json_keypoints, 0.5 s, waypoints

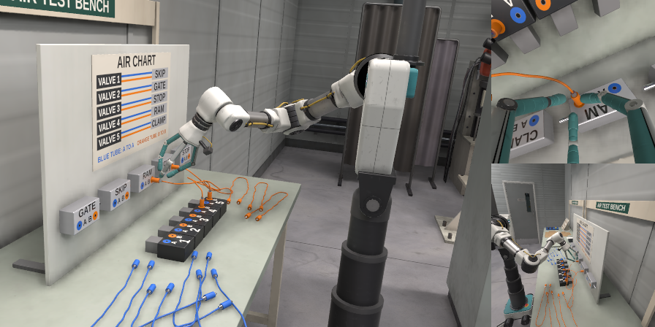R 644 -132 167, 56 -3 -83, 68 59 44, 26, tips 0 -19 200, 17 9 200, -17 10 199. Base. Camera 81 1217 607, 21 -94 -26, -97 -24 7
{"arm": {"points": [577.1, -128.6, 267.0, 628.1, -145.6, 157.4, 659.2, -118.9, 177.2], "thumb": [0.0, -19.1, 199.5], "index": [16.7, 9.4, 199.7], "middle": [-16.7, 9.7, 199.3]}, "base": [0.0, 0.0, 0.000]}

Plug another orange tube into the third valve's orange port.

{"arm": {"points": [536.8, -182.6, 318.0, 588.4, -193.7, 207.8, 613.8, -160.1, 225.8], "thumb": [0.0, -19.2, 199.5], "index": [17.0, 9.7, 199.8], "middle": [-17.1, 9.3, 199.4]}, "base": [0.1, 0.1, 0.000]}
